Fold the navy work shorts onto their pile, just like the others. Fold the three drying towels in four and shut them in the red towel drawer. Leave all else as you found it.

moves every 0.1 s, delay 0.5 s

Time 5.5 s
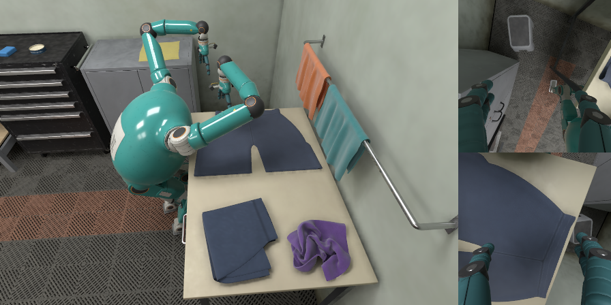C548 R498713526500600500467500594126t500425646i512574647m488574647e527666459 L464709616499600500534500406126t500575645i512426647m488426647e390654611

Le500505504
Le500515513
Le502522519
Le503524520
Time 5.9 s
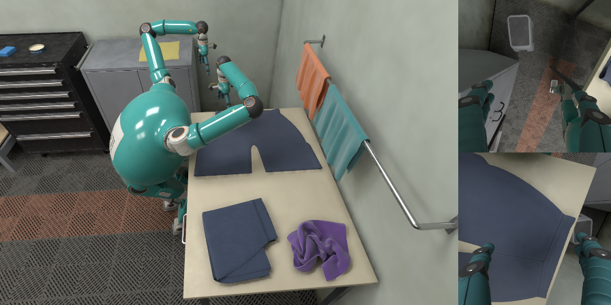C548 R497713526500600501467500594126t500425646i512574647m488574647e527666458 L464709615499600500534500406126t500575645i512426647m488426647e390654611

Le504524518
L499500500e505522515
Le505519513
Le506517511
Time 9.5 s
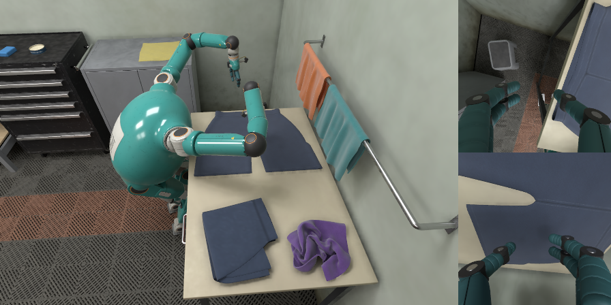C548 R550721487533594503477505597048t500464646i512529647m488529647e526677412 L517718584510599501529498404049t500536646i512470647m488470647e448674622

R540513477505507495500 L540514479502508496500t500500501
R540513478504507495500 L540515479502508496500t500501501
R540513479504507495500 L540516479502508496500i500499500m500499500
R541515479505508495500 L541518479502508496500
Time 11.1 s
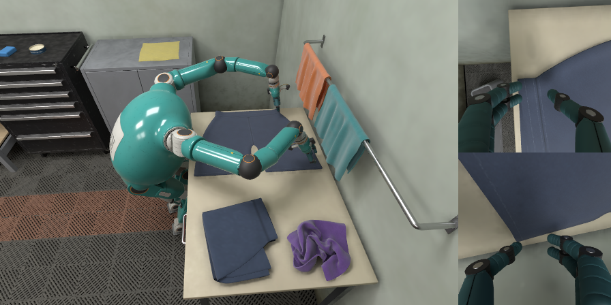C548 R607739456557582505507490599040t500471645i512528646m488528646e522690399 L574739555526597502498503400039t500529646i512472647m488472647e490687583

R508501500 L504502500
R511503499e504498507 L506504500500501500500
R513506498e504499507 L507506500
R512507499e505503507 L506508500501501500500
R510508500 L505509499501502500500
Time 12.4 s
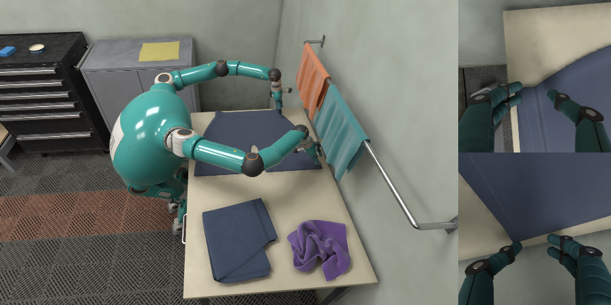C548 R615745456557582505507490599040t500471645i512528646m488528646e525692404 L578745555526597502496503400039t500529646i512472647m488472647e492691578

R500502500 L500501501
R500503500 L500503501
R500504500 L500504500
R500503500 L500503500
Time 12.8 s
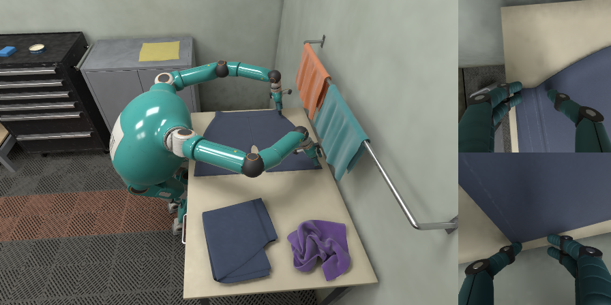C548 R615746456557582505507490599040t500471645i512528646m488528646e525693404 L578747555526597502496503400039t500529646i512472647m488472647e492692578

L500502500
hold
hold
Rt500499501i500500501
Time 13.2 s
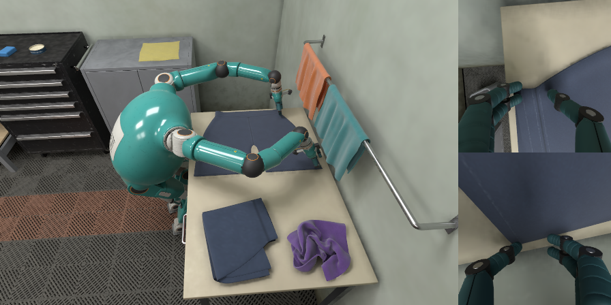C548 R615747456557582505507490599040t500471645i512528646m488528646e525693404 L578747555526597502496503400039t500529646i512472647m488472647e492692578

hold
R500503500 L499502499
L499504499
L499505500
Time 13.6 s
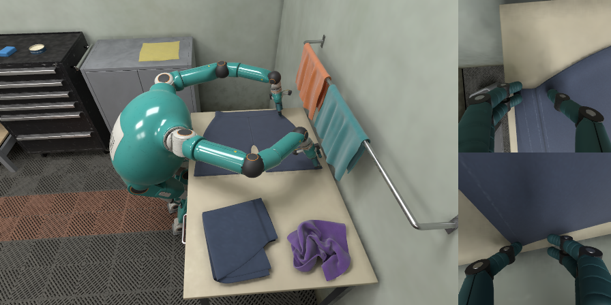C548 R615747456557582505507490599040t500471645i512528647m488528646e525693404 L578748555526597502496503400039t500529646i512472647m488472647e492693578

L499504499
L500504499
hold
L500504500m500499501
hold
Rt500504500i500495500m500497501 L500504499t500495500i500504500m500503501
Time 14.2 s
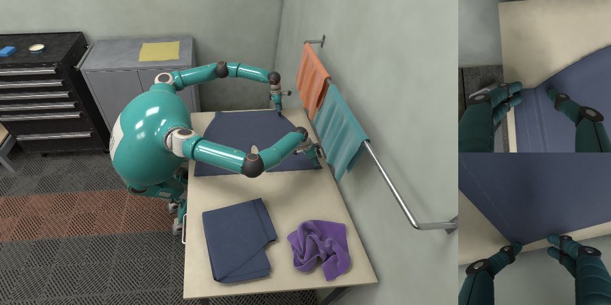C548 R614747456557582505507490599040t500471646i512528647m488528646e525693404 L578749555526596502496504400039t500529646i512472647m488472646e492693579

R501504502t500505500i500494500m500496501 L500504498i500505500m500504501
R501503503t500505500m500495500 L500504497t500495500i500505500
R501503503t500505500i500494500m500494500 L500504496t500494500i500505500m500505500
R501503503t500505500i500494500m500494500 L500505496t500494500i500505500m500505500
R501503503t500505500i500494500m500495500 L500505496t500494500i500505500m500505500
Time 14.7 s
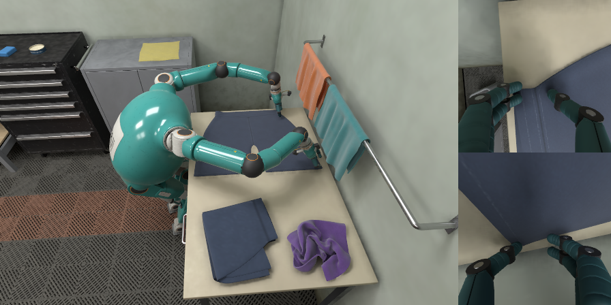C548 R614747456557582505506490599037t500473646i512527647m488527647e525693404 L578749555526596503496504400037t500527646i512474647m488473646e492693579

R501503503t500505500i500494500m500494500 L500505496t500494499i500505500m500505500
R501503503t500505500i500494500m500494500 L500505496t500493499i500505500
R501503503t500505500i500494500m500494500 L500505496t500493499i500505500m500505500
R501503502t500505500i500494500m500494500 L500505496i500505500
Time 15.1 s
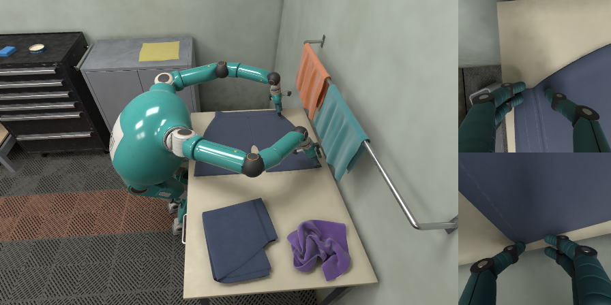C548 R615747457557582505506489599026t500478646i512522647m488521647e526693404 L578749554526596503496504400028t500523646i512479647m488476646e492693578

R501503502t500505500i500495500m500494500 L501505495t500494500i500505500m500499500
R501503502t500505500i500494500m500494500 L501505495t500494500i500505500
R501503502t500505500i500494500m500494500 L500505496t500494500i500505500
R500503502t500505500i500495500m500494500 L500504496t500494499i500505500m500499501
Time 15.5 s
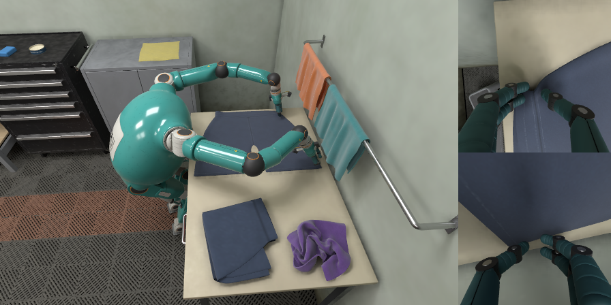C548 R615747459557582505506489599014t500484646i512516647m488515647e526694405 L577749553526596503496504400018t500517646i512485647m488478646e493693578

R501503502t500505500i500494500m500494500 L500504496t500493499i500505500m500499501
Rt500505500i500494500m500494500 Lt500493499i500506500
Rt500506500i500494500m500495499 L501505498t500494499i500506499
R500504499i500494500m500496499 Li500506499m500500501
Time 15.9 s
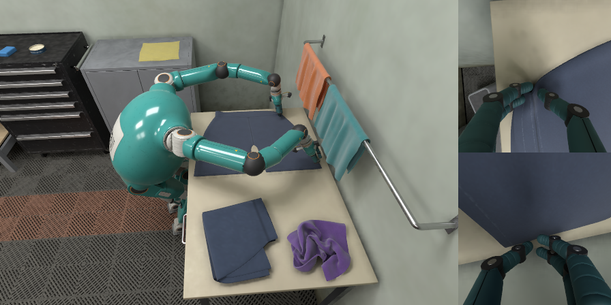C548 R615747460557582505506489599002t500490646i512511647m488508647e527694406 L577749551526596503496504400011t500512646i512491647m488476646e493693577

Rt500506497i500495498m500494497 Lt500489495i500508496m500507499
Rt500515492i500488494m500487494 Lt500481490i500514493m500514497
R501505499t500522486i500481490m500481489 Lt500475485i500519489m500520494
Rt500524485i500480489m500479488 Li500519490
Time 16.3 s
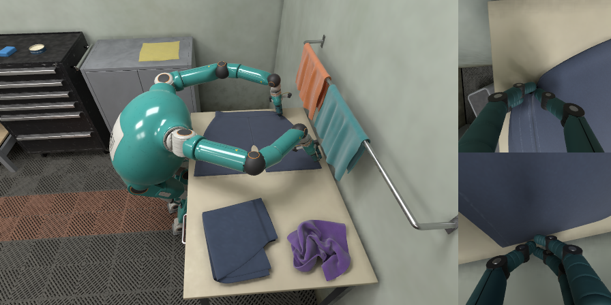C548 R615747461557582505506489599000t500495646i512506648m488503648e527694407 L577749550526596503496504400006t500508647i512495648m488474646e493693577

Rt500522486i500481490m500480489 Li500520490
Ri500482491 L500503500m500510497
Lt500482489
hold
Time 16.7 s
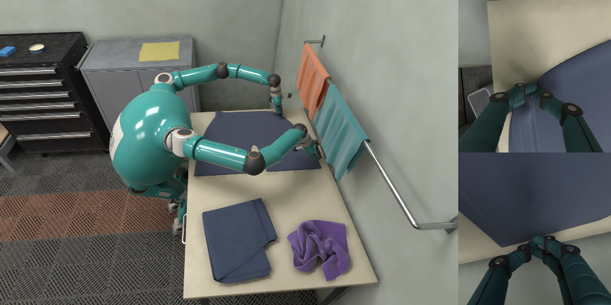C548 R615747461557582505506489599000t500498645i512504646m488502647e527694407 L577749550526596503496504400000t500502644i512496647m488483644e493693576

Lt500481489
hold
hold
Lt500481488
Li500520489m500511496
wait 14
R501501498t500520487i500483491m500482490
R501499498t500509493i500492495m500492494
R501496499t500488500i500511500m500511500
R500494500t500478501i500519500m500525501
R500495500t500474502m500521501
R500497499501501500500i500518501m500518500
R499499496t500490500
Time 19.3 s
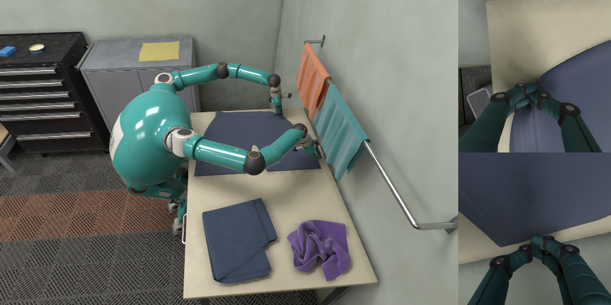C548 R615747461557582505506489599000t500500644i512503646m488501647e527694407 L577749550526596502496504400000t500500644i512497647m488484644e493693577

R497500493502501500500
R497501491
R497501491502501501500
R497502492
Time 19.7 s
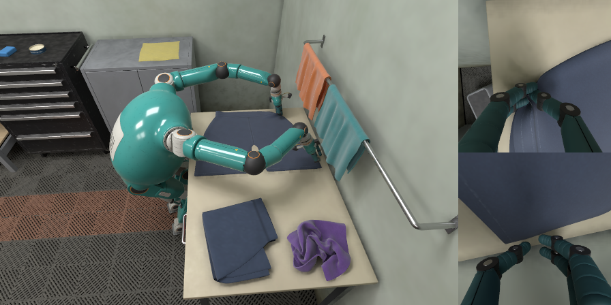C548 R615745460557582505507490599026t500477645i512519646m488521647e527693407 L577749550526596502496504400000t500500644i512497647m488484644e493693577

R497502493502501500500
hold
R500502498
R500504500
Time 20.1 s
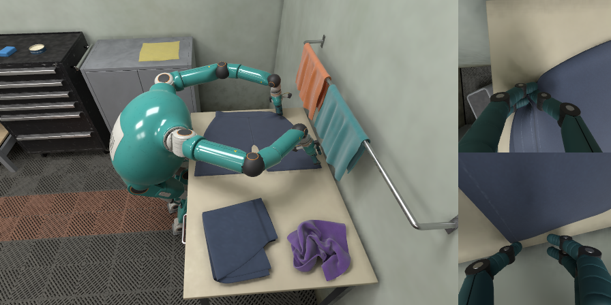C548 R614745457557582506508487599040t500471645i512528647m488528647e525693403 L577749550526596502496504400000t500500644i512497647m488484644e493693577

R500504500
R500505500
R501506500
R501506500
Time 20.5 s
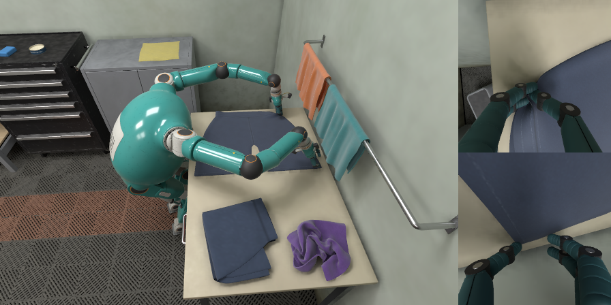C548 R613745455557582507509485598040t500471645i512528647m488528647e524693401 L577749550526596502496504400000t500500644i512497647m488484644e493693577

R500505500
hold
R500505501t500499501
hold
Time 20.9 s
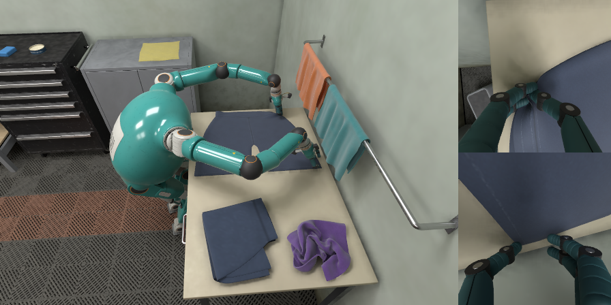C548 R613747455557582507509485598040t500471645i512528647m488528647e524693401 L577749550526596502496504400000t500500644i512497647m488484644e493693577

hold
R500505501502501501500t500503501i500496500m500496500
R500505503504501501500t500504500i500495500m500495500
R500505503504501501500t500505500i500495500m500495500
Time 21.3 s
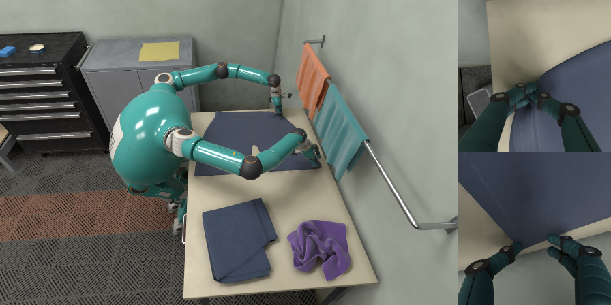C548 R613747455558581507509485598040t500472645i512528647m488528647e524693401 L577749550526596502496504400000t500500644i512497647m488484644e493693577

R500505504504502501500t500505500i500495500m500495500
R500505504504502501500i500495500m500495500
R500505504504502502500t500504501i500495500m500495500
R500504503504502502500t500503501i500495500m500495500
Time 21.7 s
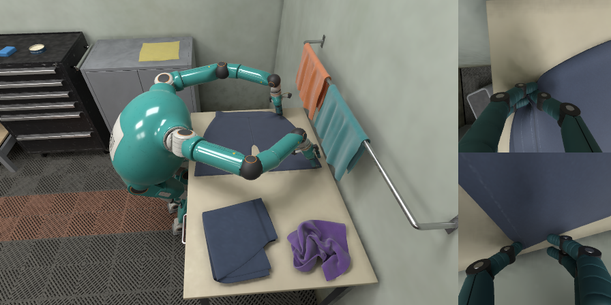C548 R613747456558581508510483598033t500475645i512525647m488524647e524693401 L577749550526596502496504400000t500500644i512497647m488484644e493693577

R501504503505502501500t500503501i500495500m500495500
R501504503504502501500t500504501i500495500m500495500
R500504503503501501500t500504500i500495500m500495500
R500504504505502501500t500504500i500495500m500495500
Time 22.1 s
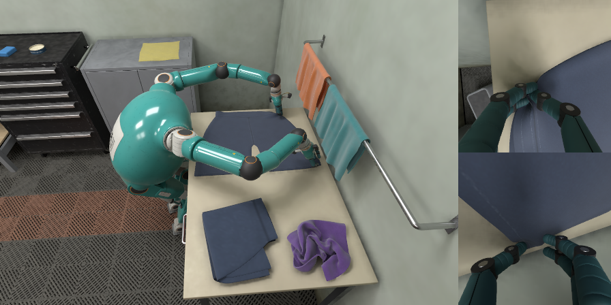C548 R613747457557582511514478597021t500481645i512519647m488519647e524694401 L577749550526596502496504400000t500500644i512497647m488484644e493693577

R500503503507503501500t500504500i500494500m500495500
R501503503509505502500t500504501i500494500m500495500
R501503503510505502500t500504501i500494500m500495500
R500503502508504502500t500504500i500493499m500495500
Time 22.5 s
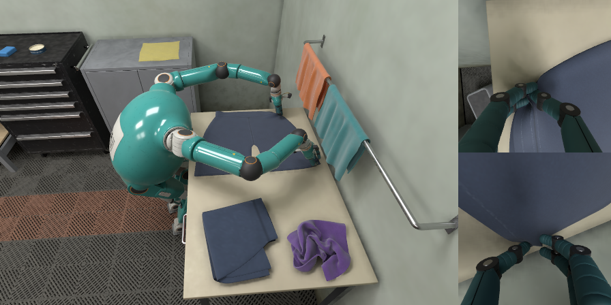C548 R613747458557581513516474595011t500486645i512515647m488514647e524694401 L577749550526596502496504400000t500500644i512497647m488484644e493693577

Rt500505500i500493499m500495500
Rt500505500i500493499m500495500
Rt500505500i500497499m500495500
Rt500505497i500493497m500496498
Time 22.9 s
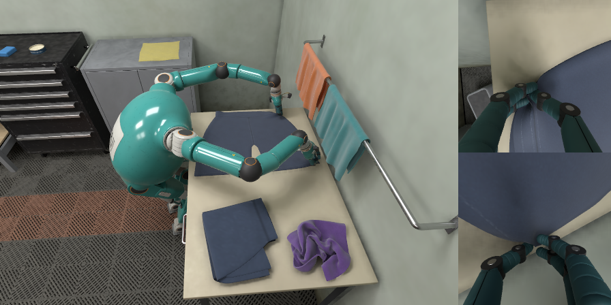C548 R613747459556580520523462590000t500492646i512509648m488507647e523695400 L577749550526596502496504400000t500500644i512497647m488484644e493693577

Rt500515492i500485493m500489494
R501503500t500522487i500478490m500483491
Rt500524486i500477489m500482491
hold
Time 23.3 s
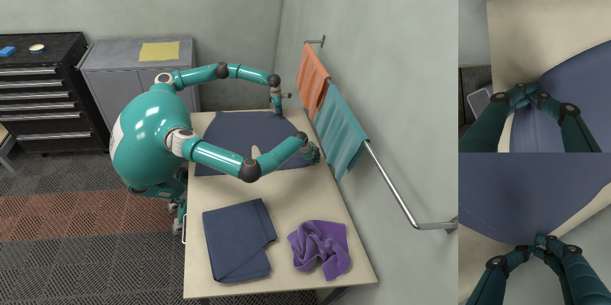C548 R613747459556580521524460589000t500494646i512508648m488503647e523695399 L577749550526596502496504400000t500500644i512497647m488484644e493693577

R500502500 L500503500
R497497500498499500500 L499498500
R494490500496497500500m500485491 L498493500
R490480501494495499500 L496486499
R486474500493494498500e495484496 L495482498
R484472500492494499500 L495481499
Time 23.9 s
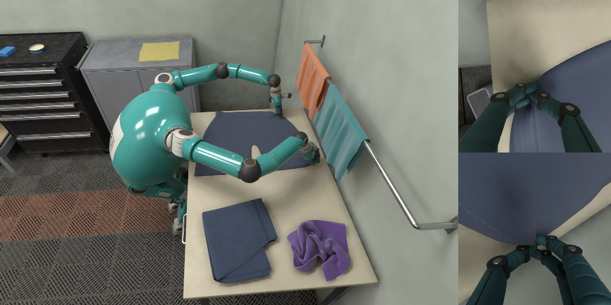C548 R612747459556580521524460589000t500495645i512508648m488499646e523695399 L577749550526596502496504400000t500500644i512497647m488484644e493693577

R484473500492495500500 L495484499500499500500
R485474500493495500500 L495485500500498499500
R484474499494495500500 L495486499499498498500
R483474499494495500500 L494487500499498498500
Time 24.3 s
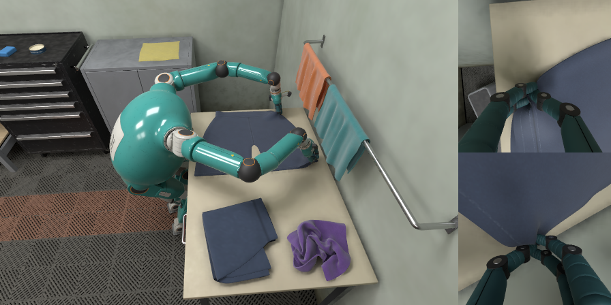C548 R609740459556581519517467593000t500495645i512508648m488499646e521691397 L576744550526597502496503400000t500500644i512496647m488485644e492690578

R483474500494495500500 L494489499499498499500
R484475499493495500500 L495489500499497499500
R484475498493495500500 L495489499500497499500
R483474499495496501500 L495490499500498498500
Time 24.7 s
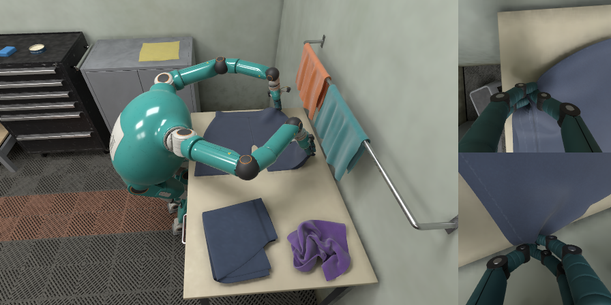C548 R602729459555582514510477597000t500496645i512508648m488499646e519686396 L574738549528596502498503400000t500500644i512496647m488485644e491686581

R483474499496497503500 L495491499
R483475500496497504500 L495492500499498499500
R483475500496497504500 L495492500
R483475499496497504500e498488503 L495492500500498499500
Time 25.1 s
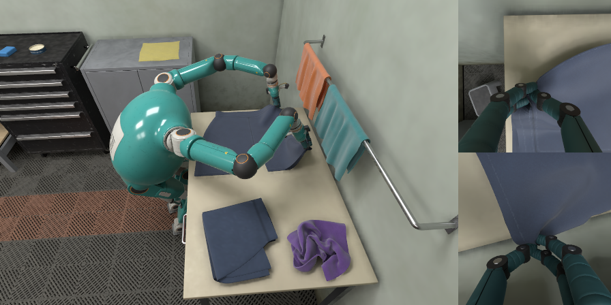C548 R594718458554583510503486599000t500496645i512508648m488499646e517683395 L572733549529596502502502400000t500500644i512496647m488485644e489683583

R483474498496497503500 L495492499
R483474498497497503500 L494493499500499499500
R483475499497497504500 L495493499499498499500
R484477500497498504500 L495494500499498499500
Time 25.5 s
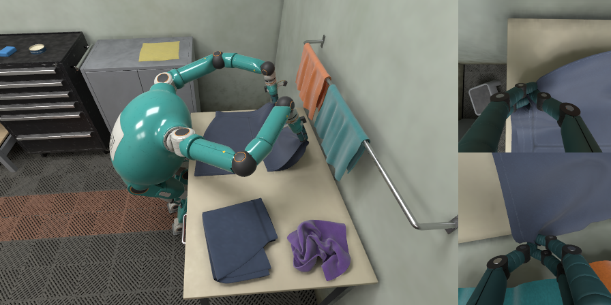C548 R586706458549587508498492600000t500496645i512507648m488499646e517679395 L569729549531595502504501400000t500500644i512496647m488485644e488681586

R486480499497498503500 L496495500
R489484499497498502500 L497497500500499499500
R492488499 L498498499
R496494500499500501500 L499499500
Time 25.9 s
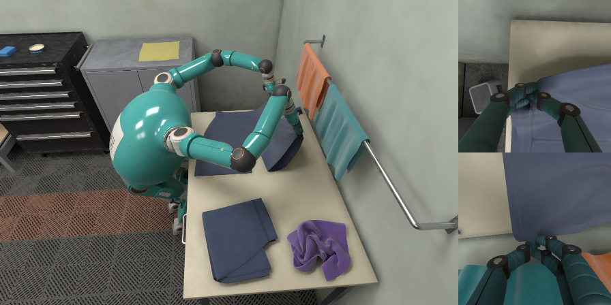C548 R579696457545589506494496600000t500496645i512507648m488499646e516675397 L567726548533594503507501400000t500500644i512496647m488484644e486679587

hold
hold
hold
hold
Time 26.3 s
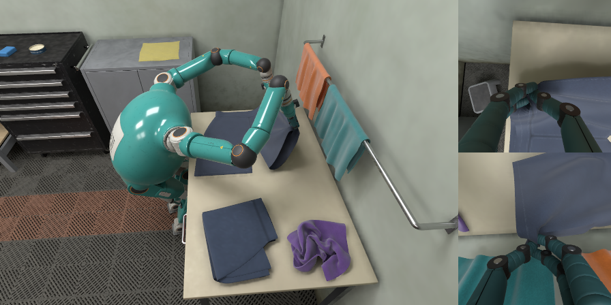C548 R574689457543590504492500600000t500496645i512507648m488499646e516672398 L566724548534594503508500400000t500500644i512496647m488484644e485679589

hold
hold
hold
hold
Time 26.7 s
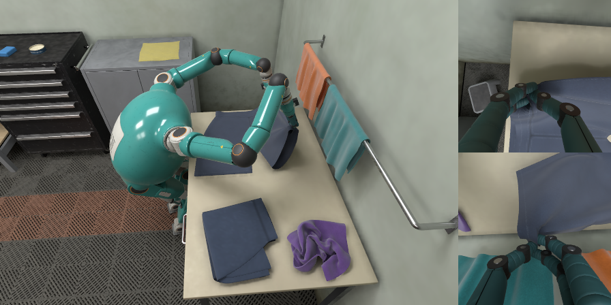C548 R574689457542591503492500600000t500496645i512507648m488499646e516672399 L566724548534594503508500400000t500500644i512496647m488484644e485678589

hold
hold
hold
hold
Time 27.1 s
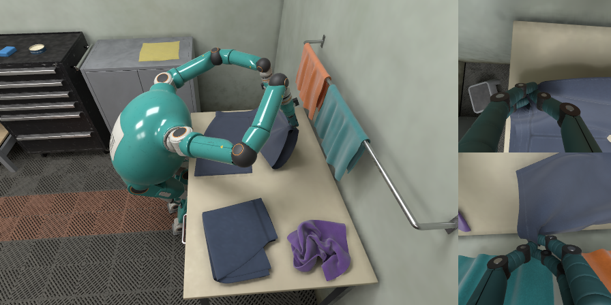C548 R574689457542591503492500600000t500496645i512507648m488499646e516672399 L566724548534594503508500400000t500500644i512496647m488484644e485678589

hold
B499500500
B494502499
B484506497
B473511496
B462515495
B453519494
B446522492
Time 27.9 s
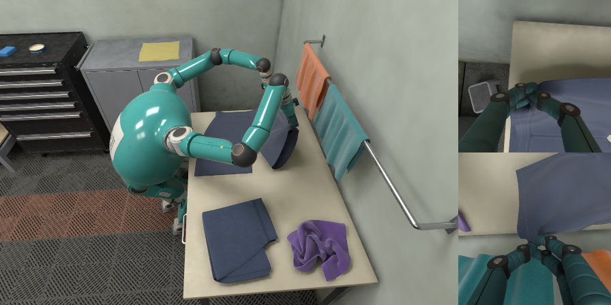C548 R574689457542591503492500600000t500496645i512507648m488499646e515672399 L566724548534594503508500400000t500500644i512496647m488484644e484678589

B442523491
B439524491
B439524491
B441524491
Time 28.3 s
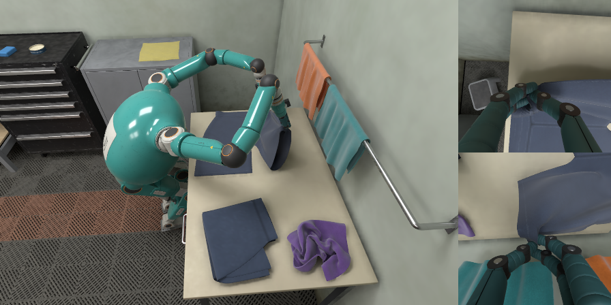C548 R557689455542591503494500600000t500496645i512507648m488499646e498672398 L550725546534594502507500400000t500500644i512496647m488485644e470678588

B445522492
B451519493
B459516494
B469512496
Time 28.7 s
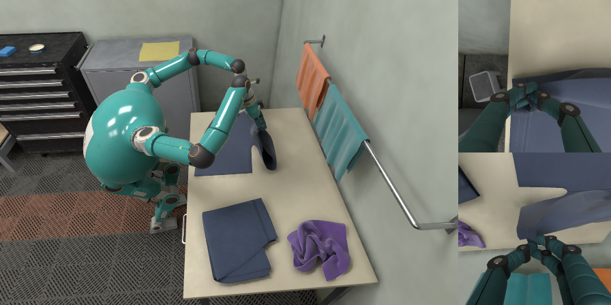C548 R528689452542591502496500600000t500496645i512507648m488499646e468672397 L523724544534594502504500400000t500500644i512496647m488485644e445678588

B479508497
B490504499
hold
hold
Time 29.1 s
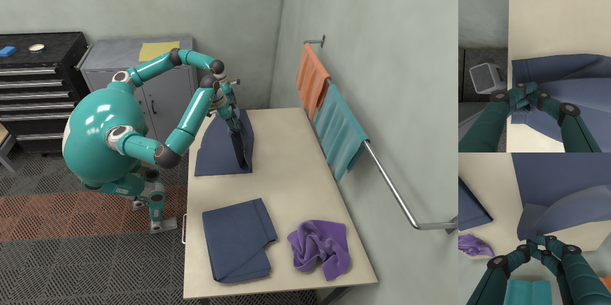C548 R505688451542591501498500600000t500496645i512507648m488499646e443672396 L503724542534594501502500400000t500500644i512496647m488485644e424678588

hold
hold
hold
hold
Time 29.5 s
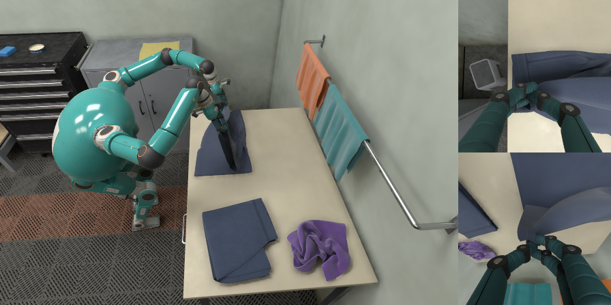C548 R497688451542591500499500600000t500496645i512507648m488499646e436672397 L495724542534594501501500400000t500500644i512496647m488485644e418678588

hold
hold
hold
hold
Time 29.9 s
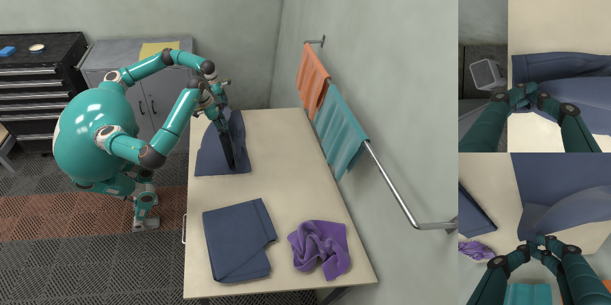C548 R497689451542591500499500600000t500496645i512507648m488499646e436672397 L496724542534594501501500400000t500500644i512496647m488485644e418678588

hold
R506497500 L503496500
R512494501500499499500 L507492501500499500500
R518491501500498498500 L511488501500498500500
R522490502500497497500 L514487501500498500500
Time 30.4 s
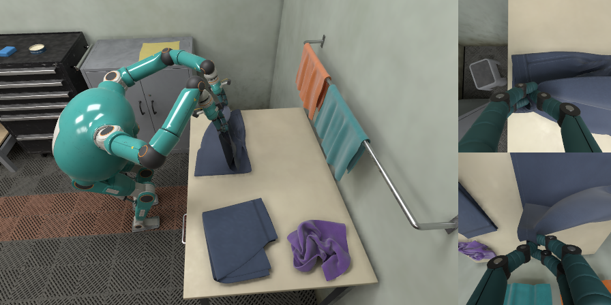C548 R497689451542591500499500600000t500496645i512507648m488499646e436672397 L496724542534594501501500400000t500500644i512496647m488485644e418678588

R525490502500497497500 L515486502500498500500
R526491502500498497500 L515487502500497500500
R525493502500498497500 L515488501
R525495502500498497500 L516490501500498499500
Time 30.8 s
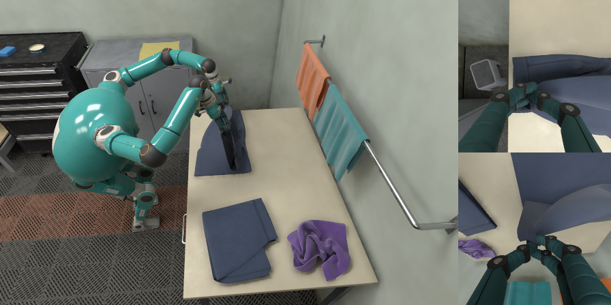C548 R503686451544590501497500600000t500496645i512507648m488499646e438671399 L499720542534594501503500400000t500500644i512496647m488485644e419677585

R526497502500498497500 L516491501500498499500
R526499502 L516492502
R526500501500499498500 L517493502
R526500501500500498500 L516495502
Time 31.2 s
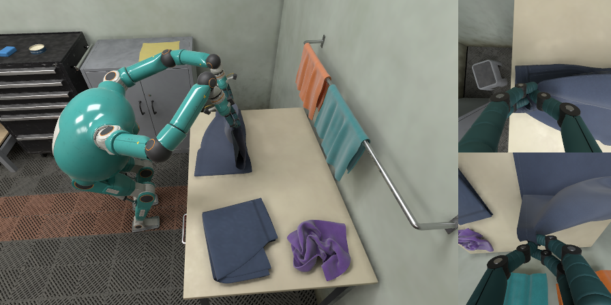C548 R513683452546589503494500600000t500496645i512507648m488499646e442671405 L505716543534594502506500400000t500500644i512496647m488485644e421676577

R524501501500500497500e505496514 L511497500
R520501502e504497513
R512499501 L501499501
hold
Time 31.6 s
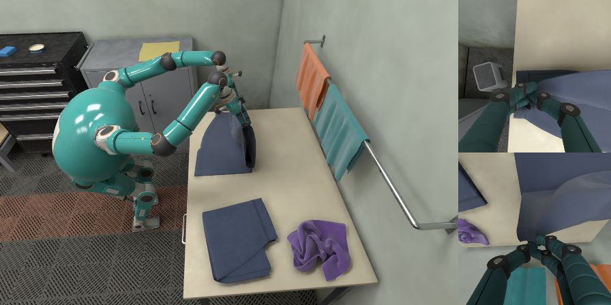C548 R524682453549587504492500600000t500496645i512507648m488499646e445671412 L512712544534594502508500400000t500500644i512496647m488485644e423676565

hold
hold
hold
hold
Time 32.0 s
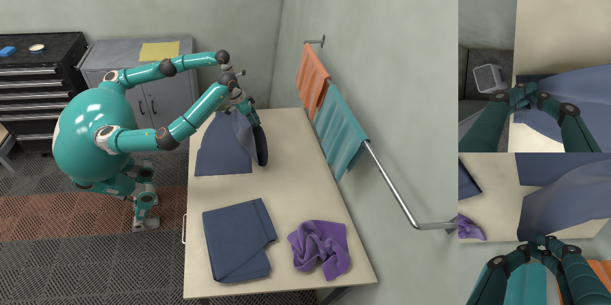C548 R533682453550586504491500600000t500496645i512507648m488499646e448670418 L515711544534594503508500400000t500500644i512496647m488485644e424676555

hold
R500500500
L500500500
hold
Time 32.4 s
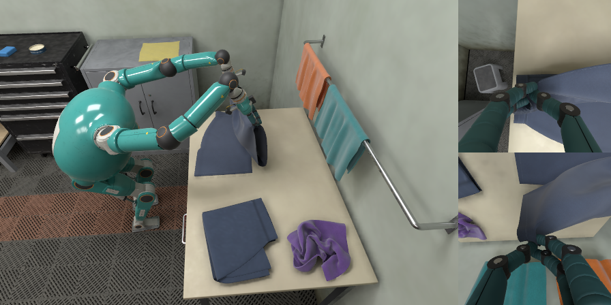C548 R533682453551586504492500600000t500496645i512507648m488499646e448670418 L515711544535594503508500400000t500500644i512496647m488485644e424676555

hold
L500500500
hold
hold
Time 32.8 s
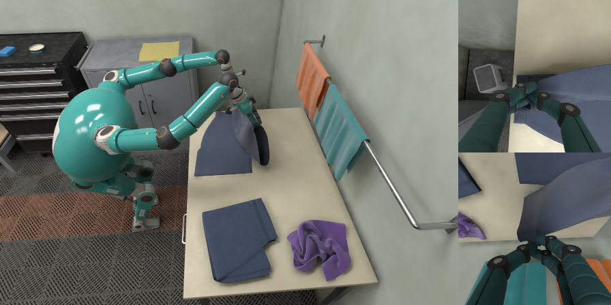C548 R533682453551586504492500600000t500496645i512507648m488499646e448670418 L515711544535594503508500400000t500500644i512496647m488485644e424676555

hold
hold
hold
hold
